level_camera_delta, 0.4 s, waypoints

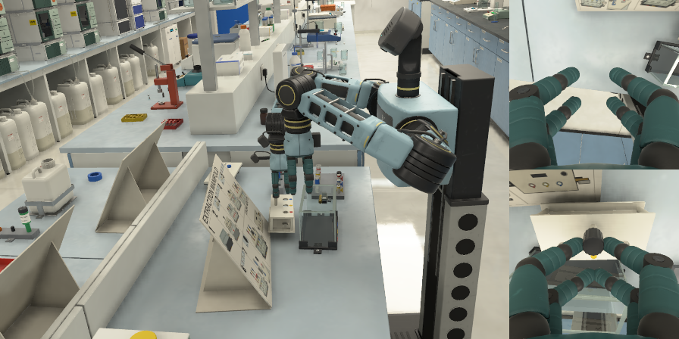R 37 665 1389, 0 100 0, 6 0 100, 16, tips 19 -17 130, 19 15 130, -19 6 127, -19 -6 127. L 71 481 1032, 0 100 0, 2 0 100, 30, tips 19 23 131, 19 -23 131, -19 -23 131, -19 23 131. Base. Camera 798, -3 39 92, 100 7 0

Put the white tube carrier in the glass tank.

R507396497500500499485t500515494i500478490m500489494r500511494 L500500500500500500501t500500500i500500500m500500500r500500500 B500500500
